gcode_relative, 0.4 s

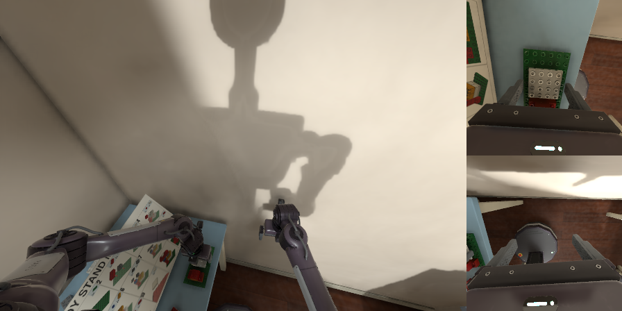R 421 -139 147, 0 0 -100, 0 -100 0, 110. L 344 181 43, 0 0 -100, -8 -100 0, 82. Base. Camera 138 10 872, 73 8 -68, 10 -99 0

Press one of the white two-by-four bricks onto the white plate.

T2 G91 G1 X-13.0 Y4.1 Z25.8 A0.0 B0.1 C3.9 S81.8
